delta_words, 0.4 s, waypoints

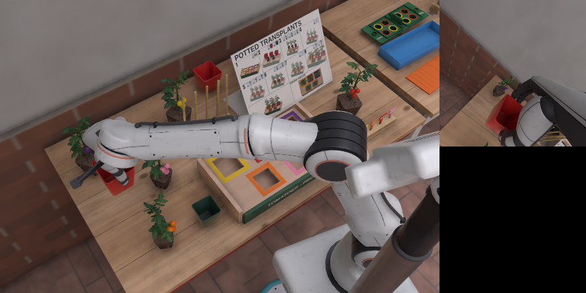R -271 976 628, 8 99 7, -60 -1 80, 76, tips 22 17 177, 34 115 178, 9 115 178, -14 61 80, -31 59 72. Base. Camera 2119, 0 82 58, 100 0 0

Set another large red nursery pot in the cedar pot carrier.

R right 2 up 1 away 2 tipaway 0 close 15t500510500i500496500m500494499r500500500l501500500 B529442500
